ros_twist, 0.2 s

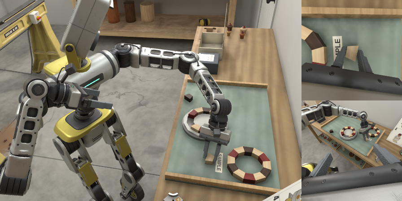R 302 -85 363, 33 79 -53, 95 -26 19, 110. L 572 179 40, 12 -42 -90, -96 -28 0, 31. Base. Camera 945 -462 925, -57 53 -63, 72 69 -7

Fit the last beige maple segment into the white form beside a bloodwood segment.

right_twist: {linear: {x: 0.000, y: 0.000, z: 0.000}, angular: {x: 0.00, y: 0.00, z: 0.00}}
right_gripper: {position: 0.110}
left_twist: {linear: {x: 0.000, y: -0.001, z: 0.005}, angular: {x: 0.00, y: 0.00, z: 0.00}}
left_gripper: {position: 0.020}
cmd_vel: {linear: {x: 0.000, y: 0.000}, angular: {z: 0.00}}
